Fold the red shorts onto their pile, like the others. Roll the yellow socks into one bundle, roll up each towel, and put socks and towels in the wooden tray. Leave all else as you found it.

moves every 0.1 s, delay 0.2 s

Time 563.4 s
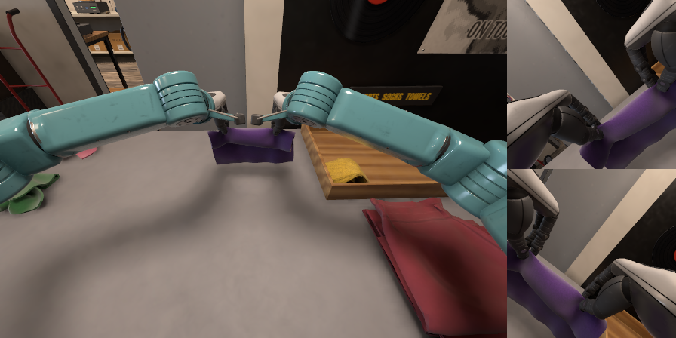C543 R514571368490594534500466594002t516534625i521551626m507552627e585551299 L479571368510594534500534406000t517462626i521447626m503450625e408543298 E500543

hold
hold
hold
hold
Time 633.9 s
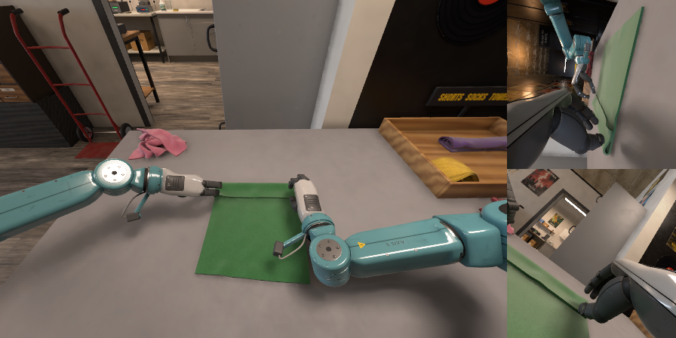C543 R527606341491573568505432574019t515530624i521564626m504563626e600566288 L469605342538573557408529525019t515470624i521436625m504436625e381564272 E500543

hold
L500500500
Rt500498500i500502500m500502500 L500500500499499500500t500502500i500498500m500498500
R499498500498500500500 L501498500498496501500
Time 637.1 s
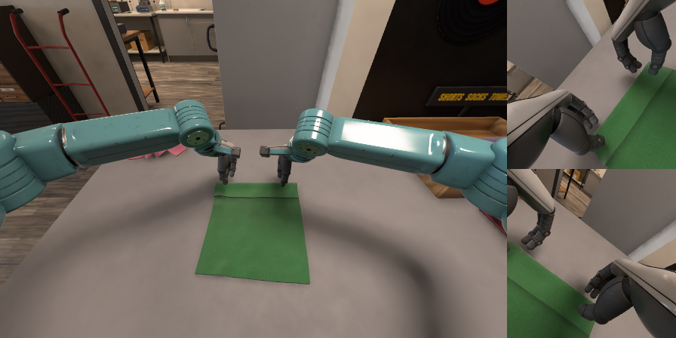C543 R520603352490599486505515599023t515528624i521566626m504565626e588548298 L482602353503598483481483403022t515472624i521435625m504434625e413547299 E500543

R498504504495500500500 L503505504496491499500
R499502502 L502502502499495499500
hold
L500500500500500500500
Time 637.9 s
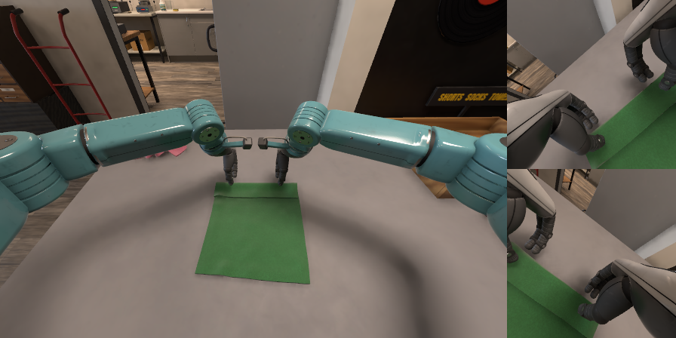C543 R519604354490597479505522597023t515528624i521566626m504565626e584549300 L483605355508597477495477403022t515472624i521435625m504434625e417548300 E500543

R500506502500499501500 L501506502
R501508502 L501508502501499500500
R501509502 L501509502
R500509501501500500500 L500509501501500500500
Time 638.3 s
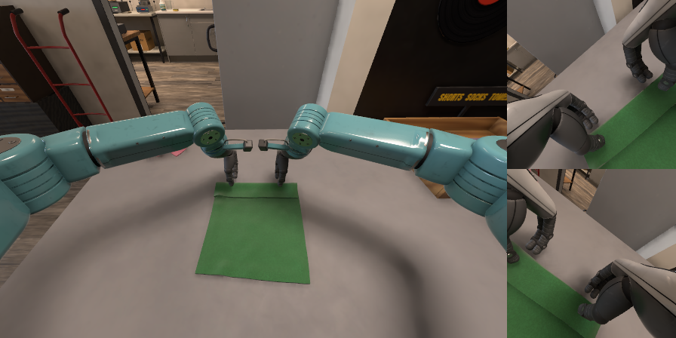C543 R519606355489597479504522597023t515528624i521566626m504565626e584549300 L484606355509597478496478402022t515472624i521435625m504434625e417549300 E500543

R500509500 L500508501
R500509500 L500508500
R500507500 L500507500
R500505500 L500506500
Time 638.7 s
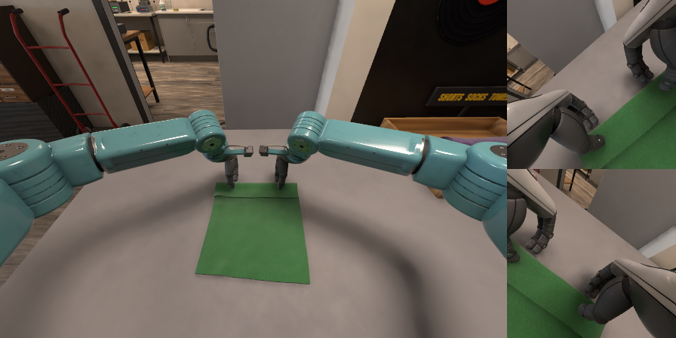C543 R519611355489597479504521598023t515528624i521566626m504565626e584552299 L484611356509597479496479402022t515472624i521435625m504434625e418552300 E500543

hold
R500501500
hold
hold
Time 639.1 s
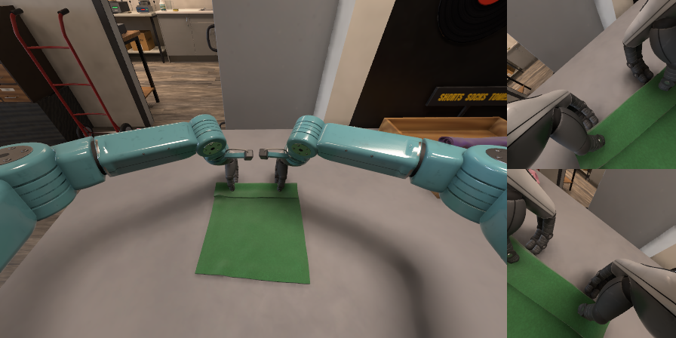C543 R519612355489597480504521598023t515528624i521566626m504565626e584553299 L484612356509597479496479402022t515472624i521435625m504434625e418553300 E500543

R500500500496500500500t500505500i500494500m500494500 L500500500496500500500t500495500i500505500m500505500
R500500500492500500500 L500500500492500500500
R500501500491500500500t500505500i500493499m500494499 L500500500491500500500t500495500i500506500m500505500
R500500499491500500500t500504500i500493499m500494499 L500501499491500500500t500496500i500506500m500505500
R500500499491500501500t500504500i500494500m500494500 L500500499491500501500t500496500i500506500m500505500e511496503
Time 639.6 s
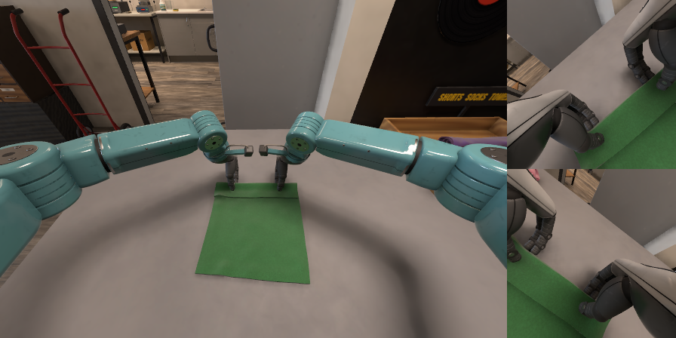C543 R519612355489595471504530595012t515532624i521560626m504560626e581553300 L484612355509595470496470405013t515467624i521439626m504439625e420552301 E500543

R500500499491500501500t500504500 L500500499491500501500t500496500i500506500m500505500
R500501499491500500500t500505500i500495500m500495500 L500500499491500500500t500495500i500506500m500505500
R500501499491500500500t500506500i500494500m500494500 L500501499491500500500t500495500i500507499m500505500
Rt500507500i500493499m500494500 Lt500494499i500508498m500506499
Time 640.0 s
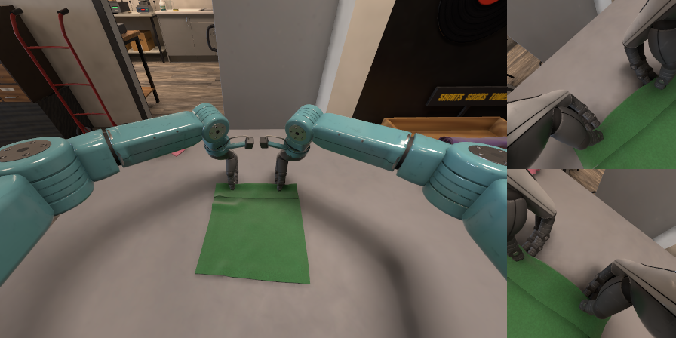C543 R519612354488590458504543590004t515535625i521554626m504554626e577553301 L484612354508590457496458409004t515464625i521445626m504445626e425552302 E500543

R500500500498499500500t500504499i500493498m500494499 L500501500498500500500t500497499m500506499
Rt501518494i499488495m500493496 Li500503499m500507499
R500500500500500500500t503531488i498480492m501489494 L500500500t500489497i499506498m500503498
Rt504540481i497476488m501487492 Lt502476492i498513495m500506496
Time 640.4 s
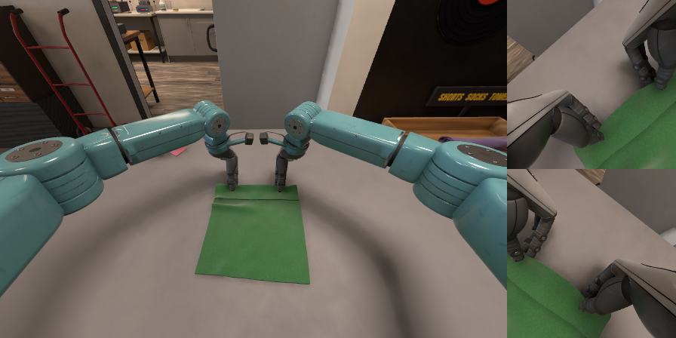C543 R519612353488587453503548588002t515534626i522551626m504551627e575553302 L484612354508588453496453412003t515466626i522449626m504449626e428552303 E500543

Lt503466485i497521490m501509494
Ri498476488 Lt504463482i497523488m501511493
hold
hold
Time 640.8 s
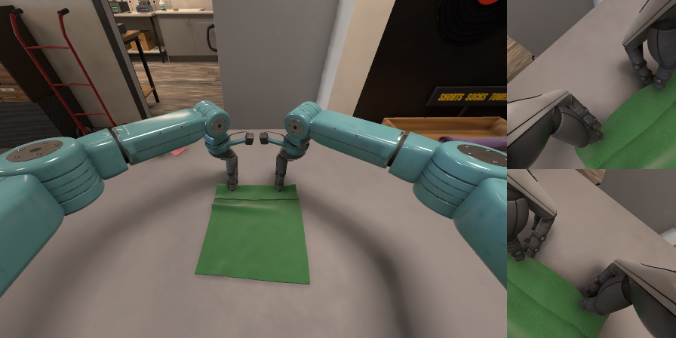C543 R519612353488588453503547588001t516535626i521551626m509552627e575553302 L484612354508588453496453412000t516464625i521449626m504449625e428552303 E500543

hold
Lm502509495
R500498500502500500500 L500499500502500500500
R500495500504500500500 L500495500504500500500
R500491500508500499500e510491499 L500491500507499500500
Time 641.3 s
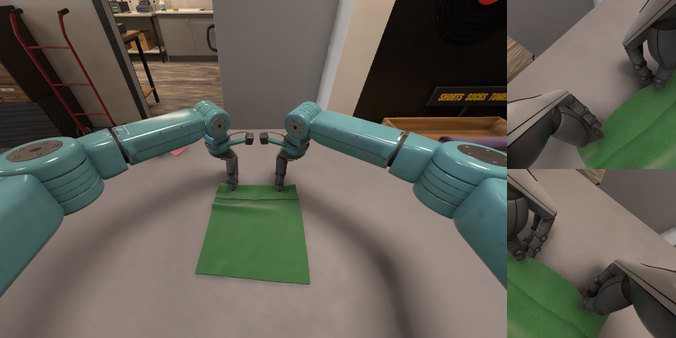C543 R519612353488588454503547588001t517535626i521551626m509552627e576553302 L484612354508588454496454411000t516463625i522449626m504450624e427552302 E500543

R500488501512500499500 L500488501511499500500
R500487501513500500500 L500487501514500500500t503465483
R500488502514500500500 L500488502514500500500
R500489503515500499500 L500489503514500500500
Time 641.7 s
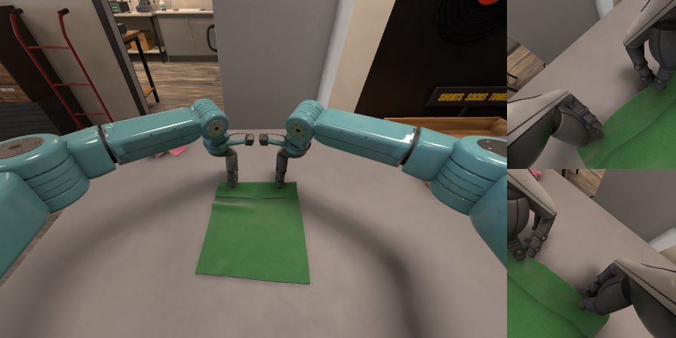C543 R519608354489593466504535594001t517535626i521551626m509552627e580550301 L484608355508593465497465406000t516463625i522448626m505450624e423550302 E500543

R500490504514500499500 L500490505514500499500e488493497
R500491506514500500500 L500491506514500499500
R500492506514500500500 L500492506514500499500
R500494506514500499500 L500495506515500499500
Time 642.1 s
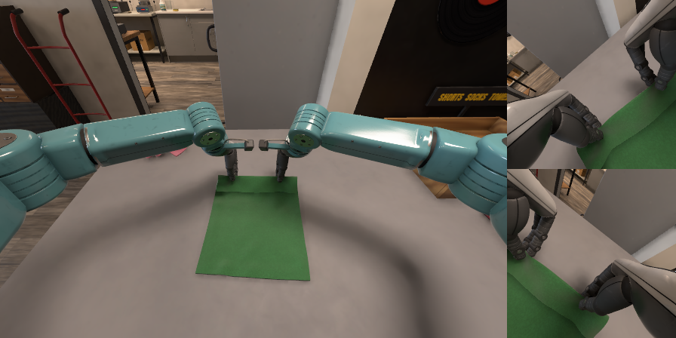C543 R519603357490599490504511599001t517536626i521551626m509552627e586548299 L484603358509599489497489401000t516463625i522448626m505450625e416547300 E500543

R500496506515500499500 L500496506515500500500
R500498506515500500500 L500498506514500500500
R500500505514500500500t503538482e505504498 L500500505514500499500
R500501505514500499500e504505498 L500501504515500499500
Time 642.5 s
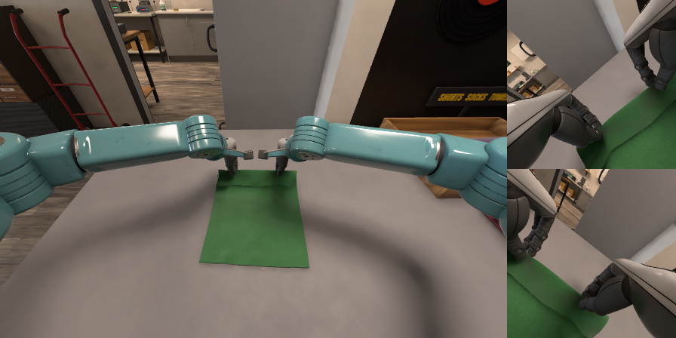C543 R519601360491599509504492600001t517536626i521551626m509552627e588549298 L484601361509599508497508400000t516462625i522448626m505449625e413548299 E500543

R500501505515500499500e503508498 L499501504515500499500
R500501504515500499500e503510497 L500501505515500500500
R500502504515500499500e502511497 L500502504514500500500i496525488
R500502503513500500500 L500501504513500499500
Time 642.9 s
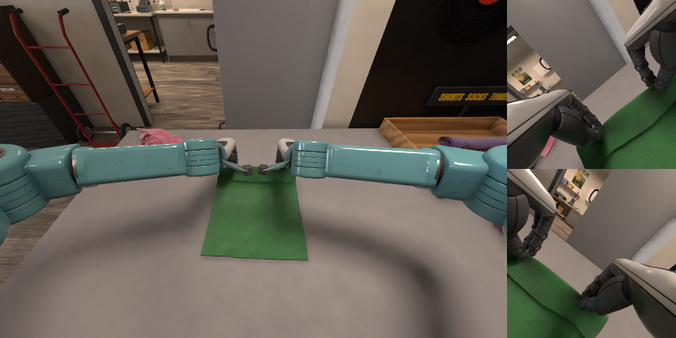C543 R519601363492595530504470595001t517536626i521551626m509553627e590551297 L484601364511595529497530405000t516462625i522447626m505449625e411551298 E500543

R500501502510500500500 L500501503510500499500
R500501502507500500500 L500501502507500500500
hold
hold
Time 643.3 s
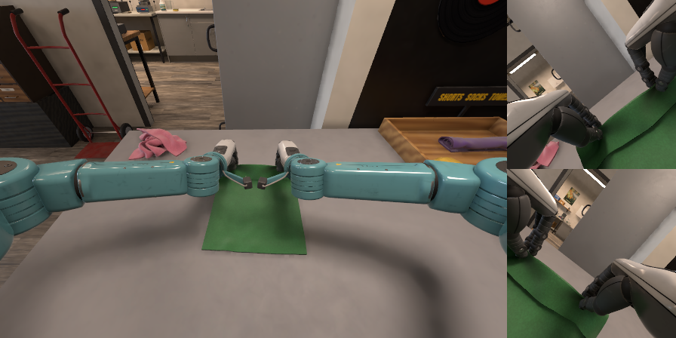C543 R519601365492589546504454589001t517536626i521551626m509553627e590556296 L484601366511589545497545411000t516462625i522447626m505449625e410556297 E500543

hold
R500501496504500499500 L500501496504500500500
R500501491507500499500 L500501491507500500500
R500501487510500500500 L499501486510500500500e496508496
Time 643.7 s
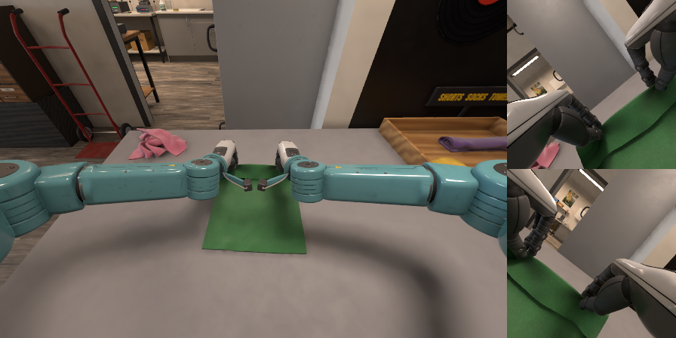C543 R519602365492587549503451587001t517536626i521551626m509553627e590557296 L484602365511587548497549413000t516462625i522447626m505449625e409558296 E500543

R500501484512500500500 L500501484512500499500e496510496
R500503482511500500500 L500503483511500499500e497513495
R499505482509500500500 L500505483509500500500e498513495
R499507484508500499500 L500507484507500500500e499512495
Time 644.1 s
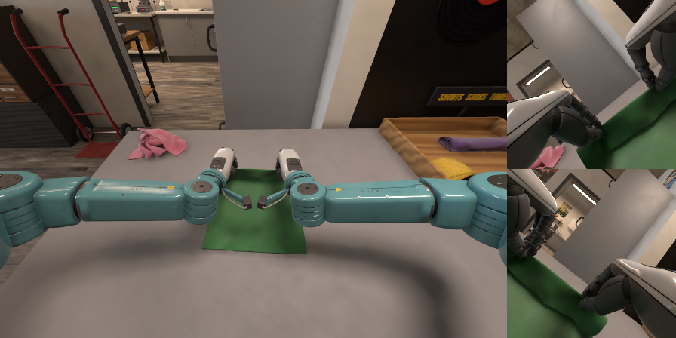C543 R519602359492579560503440580001t517536626i521551626m509553627e591561294 L484602360512579560498561420000t516461625i522447626m505449625e408561295 E500543

R499510486506500499500 L500511485506500500500e500512495
R499512487505500500500 L499513487505500500500
R500513488504500500500 L500512488504500500500
R500511491 L500511491502500500500
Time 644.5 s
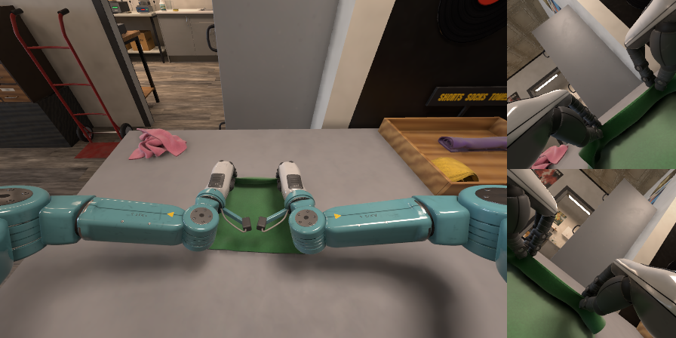C543 R519605353493573568503432573001t517536626i521551626m509553627e592566293 L484605353512573568497568427000t516461625i522447626m505449625e407566293 E500543

R500508495501500500500 L500508494502500500500
R500505497e499500501
hold
hold
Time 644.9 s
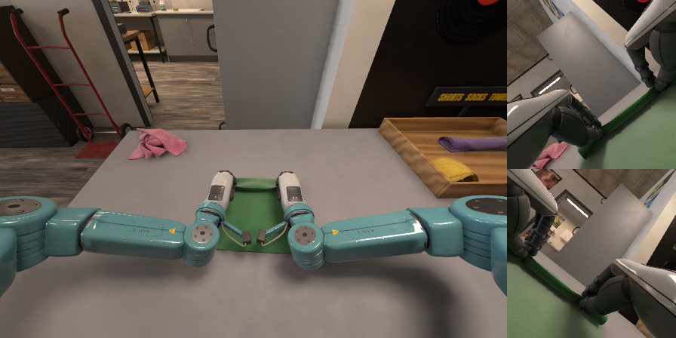C543 R519609349493570571503429571001t517536626i521551626m509553627e591570291 L484609350512570571498571430000t516461625i522447626m505449625e408571291 E500543

hold
R500498500t502534485i497479490m496486493 L500499500t502470486i497522490m500509495
R500496499t500518492i499492495m496495495 L500497499t501485493i498509495m500500497
Rt499500498i500507500m496506498 Lt499503499i499493500m500491500
Rt499493499i499512500m496510498 Lt499510500i500489499m500488500
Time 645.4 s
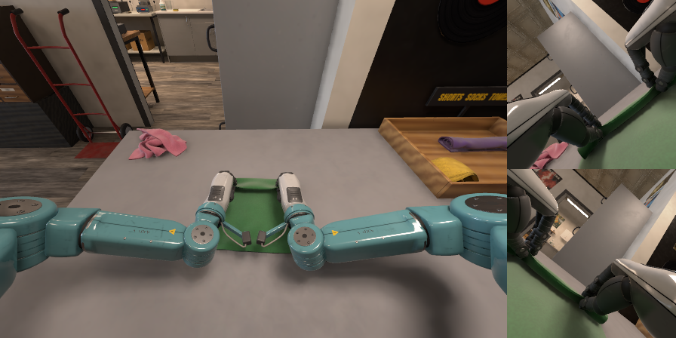C543 R519609349493570571503429571001t517537626i522552626m509553628e591569292 L484609350512570570498571430000t516461625i522447626m504449625e408571291 E500543

Rt499491499i499512499m497510498 Lt499512501i500489499m500489501
Rt499492500 Lt500509501i500493499
Rt500497500i500503500m500502500 Lt500503500i500498500m500498500
hold
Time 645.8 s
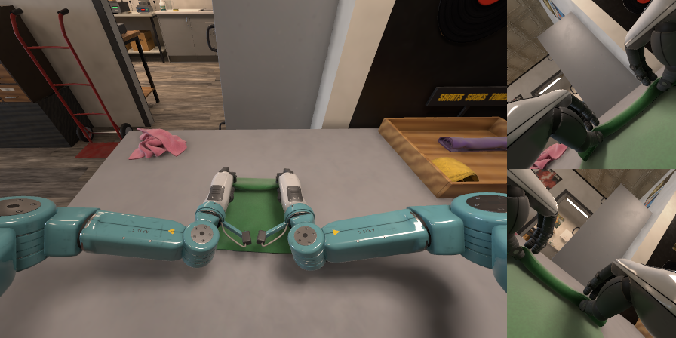C543 R519608349493570571503429571018t515531624i521564625m504564625e591569292 L484608350512570570498571430019t515470624i521436625m504436625e407571291 E500543

Ri500499500 Lt500499500i500501500m500501500
L500500499
R500499495i500499500 L500499495
R500498489 L499498490499500500500
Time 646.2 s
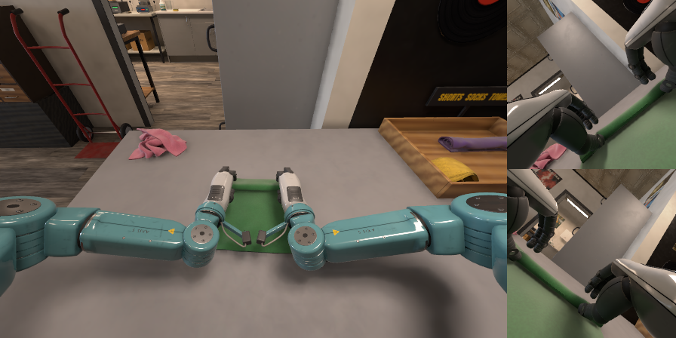C543 R519608349493570571503429571021t515529624i521565625m504564625e591569292 L484608350512570571498571430021t515471624i521435625m504435625e407571291 E500543

R500496487498500500500 L499496488498500500500
R500494488496500500500 L500494488496500500500e498495501
R500492491493500500500 L500492490492500500500e498490503
R500493494491500500500 L500492493490500500500
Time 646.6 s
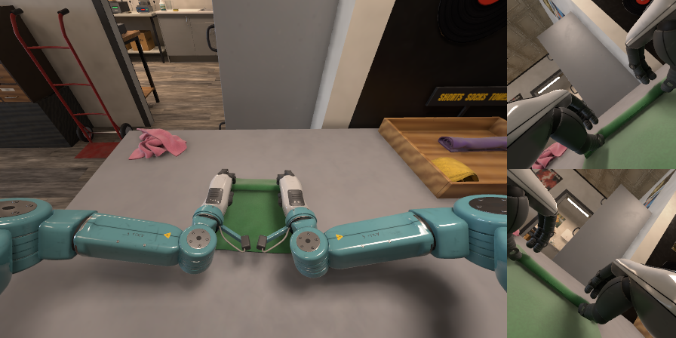C543 R519606344493572569503431573020t515529624i521564626m504564625e592569291 L483607345512572568498569428020t515471624i521436625m504436625e406570290 E500543

R500495497493500500500 L500495496
L500498499498500500500
hold
hold
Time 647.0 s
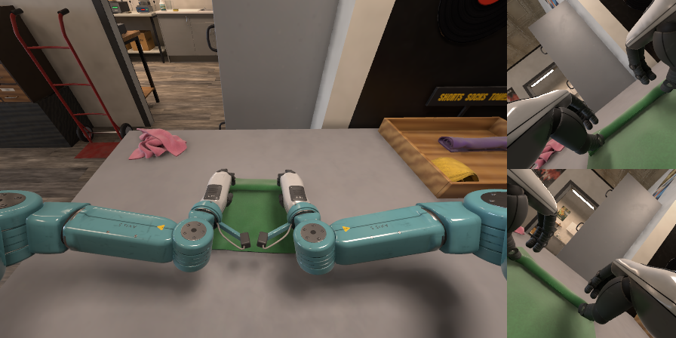C543 R519605342493578562503438579020t515529624i521564626m504564625e593567291 L483605343512578561498562422020t515471624i521436625m504436625e405567291 E500543

R500497501497500500500t500498500i500502500m500502500 L500497501497500501500t500502500i500498500m500498500
R500494502494500500500 L500494503493500501500
R500491504490500500500 L500491504489500500500
R500489506487500500500e502482505 L500490506487500500500
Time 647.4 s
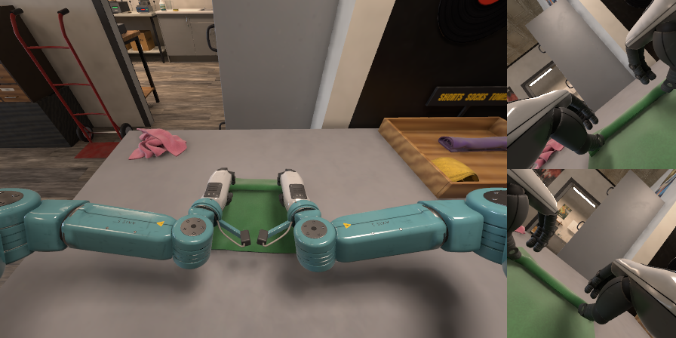C543 R519604342493581558503442581023t515528624i521566626m504566625e594565292 L483603343512581557497558419023t515472624i521434625m504434625e405565292 E500543

R500489507486500501500e502480505 L501490507486500501500
R500491508486500501500 L501491508485500501500
R500494509485500501500 L501494508485500501500
R500496509485500500500 L500497509486500501500e503484505
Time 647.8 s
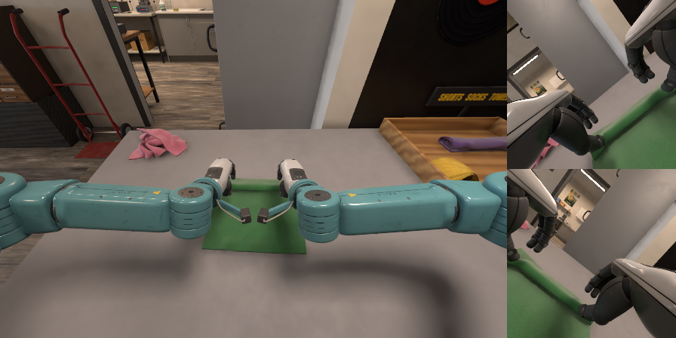C543 R519600345492591541503459591024t515527624i521566626m504566625e595558294 L483600345511591539497540408024t515473624i521434625m504434625e405558294 E500543

R500498510486500500500 L500498510486500500500e504485505
R500499511486500501500 L500499512485500500500
R500501512486500501500 L500501513485500501500
R501501514486500501500 L501501513485500501500
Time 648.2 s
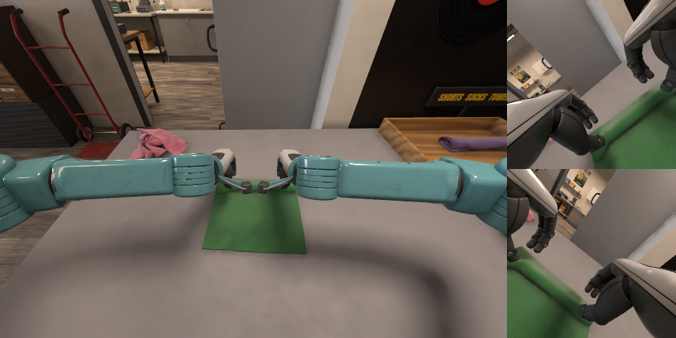C543 R519599348492598520504480598024t515527624i521566626m504566625e593554295 L483599349510598518497519402024t515473624i521434625m504434625e407553296 E500543

R501502515485500501500 L500502514486500500500
R500503515485500500500 L500503515486500500500
R500505516486500500500 L500505516486500500500
R501506516487500501500e484495507 L501506516486500500500
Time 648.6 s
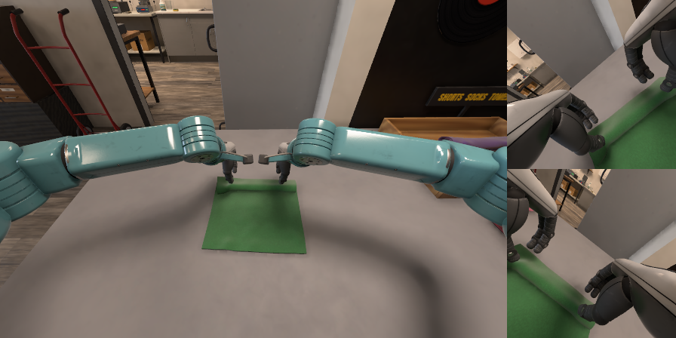C543 R519600354491600498504503600024t515527624i521566626m504566625e589551298 L484600354509600497497497400024t515473624i521434625m504434625e412550299 E500543

R501506514489500501500 L501506514489500500500
R500505510492500501500 L500505510492500501500
R500503505496500500500
L500501502499500500500
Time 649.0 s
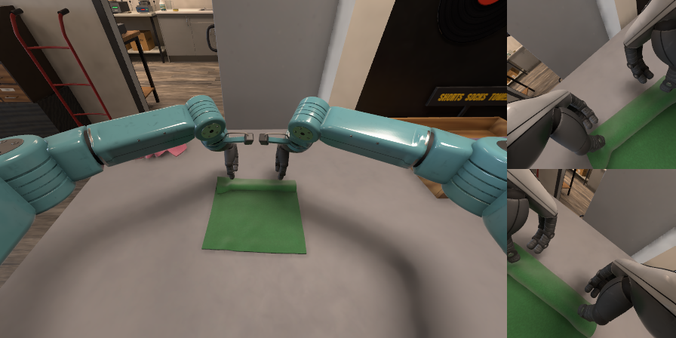C543 R519603358490598482503519598024t515527624i521566626m504566625e584550300 L484603359509598481497481402024t515473624i521434625m504434625e418550301 E500543

L500500500
R500500500
hold
R500502501 L500502501
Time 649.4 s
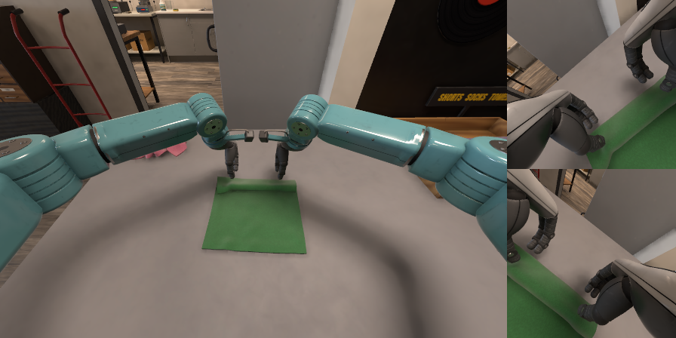C543 R519603359490597480504521598024t515527624i521566626m504566625e582550300 L484603360509597478497478402024t515473624i521434625m504434625e420550301 E500543

R500504501499500500500 L500503502
R500506502498500500500 L500505503499500500500
R500507502 L500507504
R500508502499500501500 L500508503499500500500
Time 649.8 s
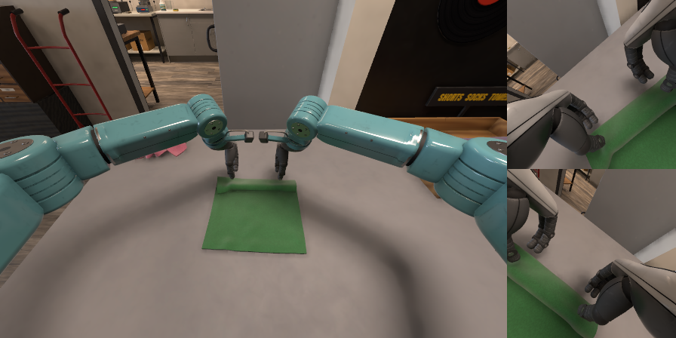C543 R519604359490597479504522598024t515527624i521566626m504566625e582551300 L484604360509597478497478402024t515473624i521434625m504434625e421550301 E500543

R500509501 L500509502499500500500
R500508501499500500500 L501509502
R500508500 L500508501
R500509500 L500508500e500500500
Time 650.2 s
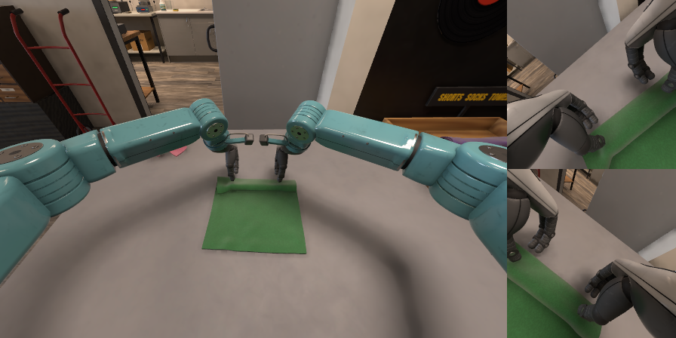C543 R519608360489597477503523597024t515527624i521566626m504566625e581552300 L484608362509597476497476403024t515473624i521434625m504434625e422552302 E500543

R500509500 L500508499
R500507499 L500507500
R500504499 L500505500
R500502500
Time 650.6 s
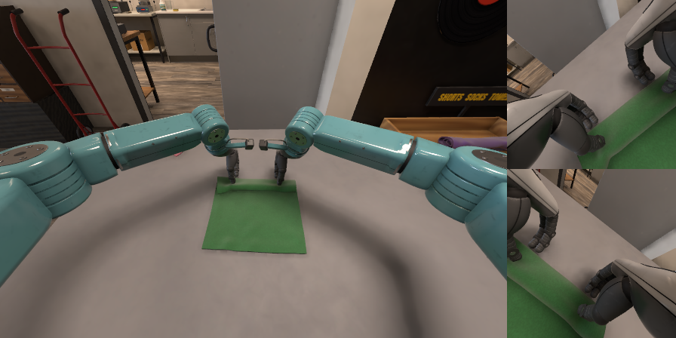C543 R519611360489597477503524597024t515527624i521566626m504566625e580554300 L484611362509597476497476403024t515473624i521434625m504434625e423553301 E500543

L500501499
hold
hold
R500501499497500500500t500502500i500497500m500497500 L500501500496500500500t500497500i500502500m500503500
R500501499493500500500t500505500i500494500m500495500 L500501500493500500500t500494500i500505500m500505500
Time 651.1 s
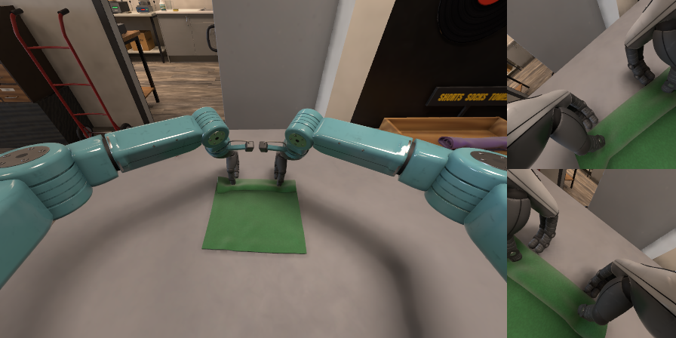C543 R519612360489597477503524597024t515527624i521566626m504566625e580555300 L484612361509597476497477403024t515472624i521434625m504434625e423554301 E500543

R500501499492500500500m500495500 L500500499492500500500m500505500
R500500499492500500500t500504500i500494500m500495500 L500500499492500500500t500495500i500505500m500505500
R500500499492500501500t500504500i500494500m500495500 L500500499492500501500t500495500i500505500m500506500
R500500499492500501500t500504500i500494500m500495500 L500501499492500501500t500495500i500505500m500506500
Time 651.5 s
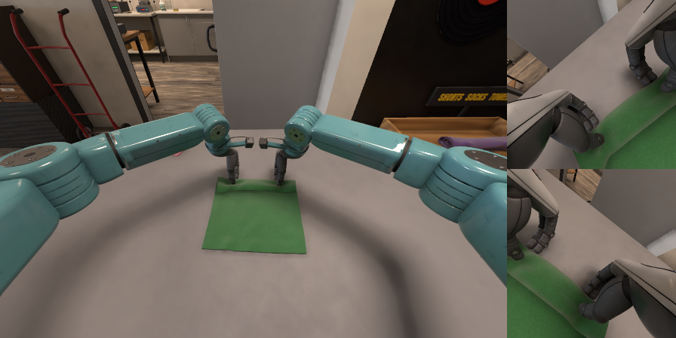C543 R519612359489595469503531595017t515530624i521562626m504562625e577555301 L484612361509594468497468405016t515469625i521437625m504437626e426553302 E500543

R500501499492500500500t500504500i500493500m500495500 L500500499492500500500t500495500i500505500m500506500
R500500499492500500500t500504500i500493499m500494500 L500500499493500500500t500494500i500505500m500506500
Rt500505500i500492499m500494500 L500500499496500500500t500494500i500506500m500506500
R500500500t500505500i500493498m500494499 Lt500494500i500506500m500506500
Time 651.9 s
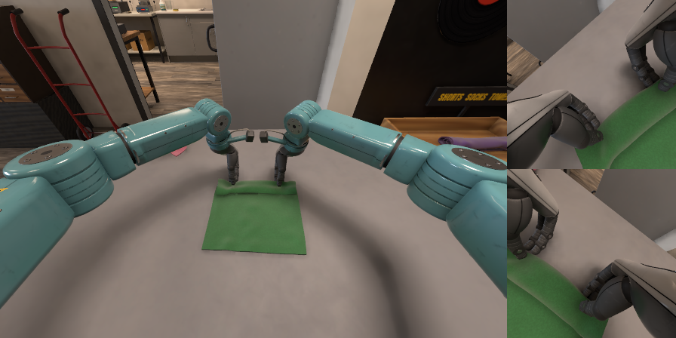C543 R519612358489590458503543590007t515534624i521556626m504557626e573554302 L484612360508590457497457410005t515463625i521443626m504444626e431553303 E500543

Rt500507499m500493499 Lt500494499i500506499m500506499
Rt500509497i499494498m500496498 Lt500494499i500506498
Rt501522492i498486494m501492496 Lt501492497i499507498m500504498
Rt503533485i497478490m501489493 Lt502480491i498514494m501507496
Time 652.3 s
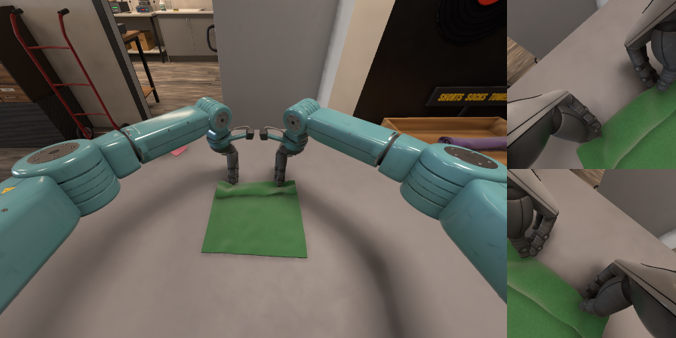C543 R519612358489588454503546588002t516535626i522551626m504551627e571554302 L484612360508588454497454411000t515458625i522448626m504451626e433553303 E500543

Rt504536483i497476488m501487493 Lt504469485i497521490m501510494
Lt505468483i497523488m501510494
hold
hold
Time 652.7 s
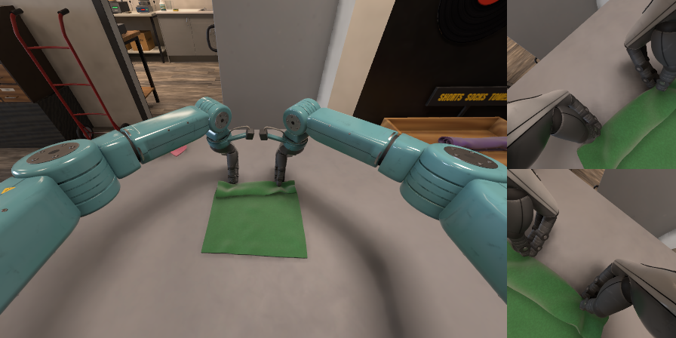C543 R519612358489588454503546589000t515536625i521549625m503551626e571554302 L484612360508588454497454411000t515454624i522449626m506454625e433553303 E500543

hold
Li497522489
Lt504474486i497520490m500507495
L500498500t503488494i499506497m500497499
L500496500t501511500i500491500m499487501
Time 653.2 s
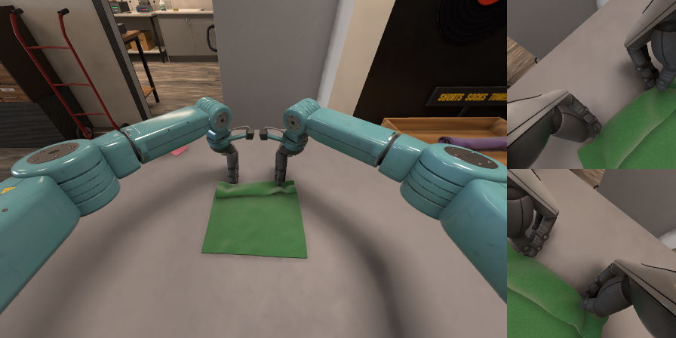C543 R519612358489588454503546589000t515536625i521550625m503550626e571554302 L484612360508588454497454411000t514454623i522449626m505454624e433553303 E500543

L500494500t501521502i500488500m500482502
L500493499501500500500i499486500m500486501
L500492498502500500500t500514501i499489500m501488500
L500493496503500500500
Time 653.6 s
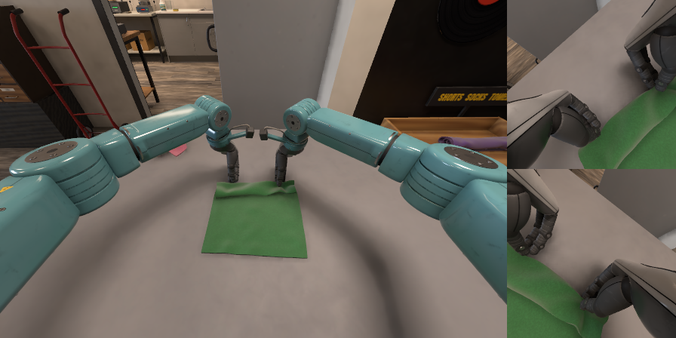C543 R519612358489588454503546589000t515536625i521550625m503550626e571554302 L484610359508588454497454411011t515466624i522440626m503440625e432552303 E500543

L500495494504501500500
L500497494504501500500
L500498495502500500500
L500499496501500500500
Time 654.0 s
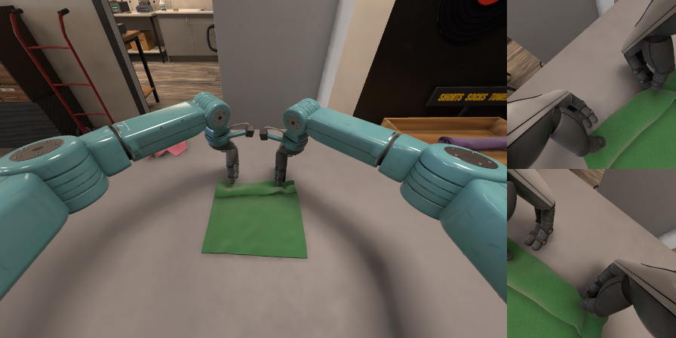C543 R519612358489588454503546589000t515536625i521550625m503550626e571554302 L484608358508591459496459409028t515475624i521432626m504432625e427552303 E500543

L500500498501500500500
hold
hold
L500504499499500500500
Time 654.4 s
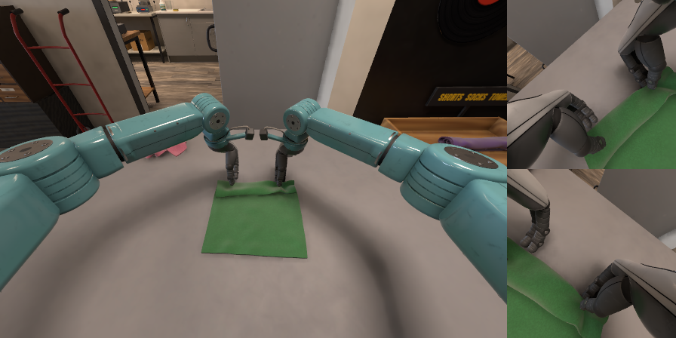C543 R519612358489588454503546589000t515536625i521550625m503550626e571554302 L484607356508592461496461408028t515475624i521432626m504431625e426552302 E500543

L500508499
L500509499499500500500
L500508499499500500500
L500505499
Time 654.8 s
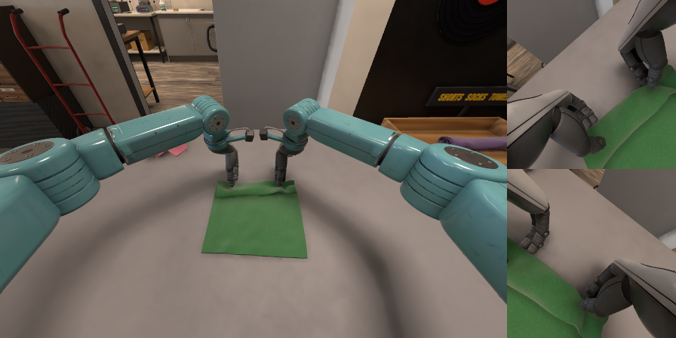C543 R519612358489588454503546589000t515536625i521550625m503550626e571554302 L484609356508591460496460408028t515475624i521432626m504431625e426552302 E500543

L500502500
L500501500
hold
L500501500499500500500t500497500i500503500m500502500
L500501500497500500500t500494500i500505500m500504500
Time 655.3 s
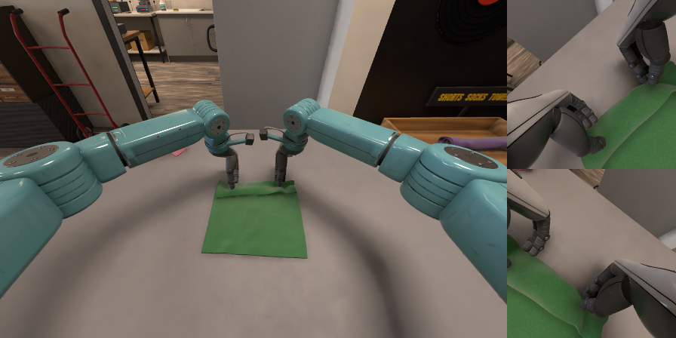C543 R519612358489588454503546589000t515536625i521550625m503550626e571554302 L484611356508591459496459409028t515475624i521432625m504431625e426554302 E500543

L500501499495500500500i500505500
L500501499494500501500t500495500i500505500m500504500
L500501500493500501500t500496500i500505500m500504500
L501501500493500500500t500496500i500505500m500504500
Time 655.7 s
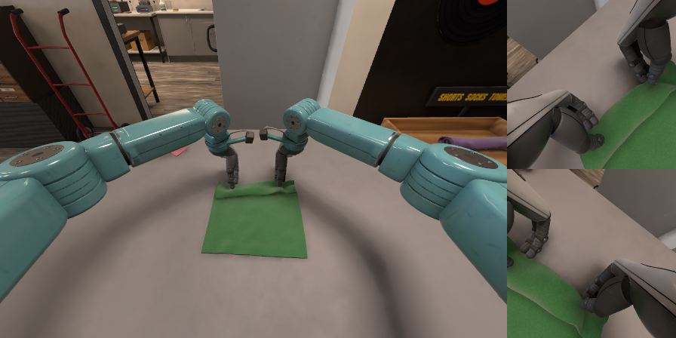C543 R519612358489588454503546589000t515536625i521550625m503550626e571554302 L484611356508589454497455411018t515470624i521437625m504435625e428554302 E500543

L501501500494500500500t500496500i500505500m500504500
L500502500494500500500t500496500i500505500m500504500
L500501499493500500500t500496500i500505500m500504500
L500501499493500500500t500496500i500506500m500504501
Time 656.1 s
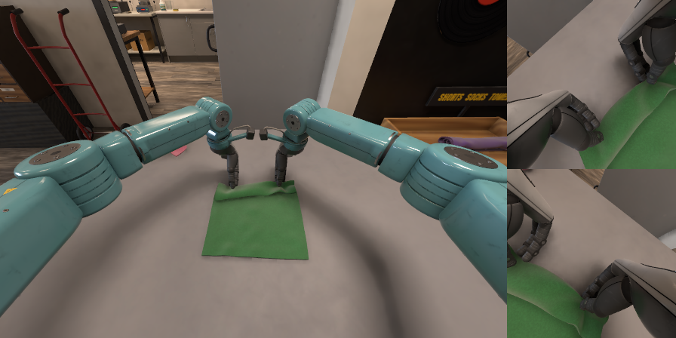C543 R519612358489588454503546589000t515536625i521550625m503550626e571554302 L484612355508583445497445417007t515464624i521444626m504441625e435554303 E500543

L500501499494500501500t500496500i500506499m500504500
Lt500495500i500507498m500505500
Lt500495500m500505500
Lt500494500m500505500
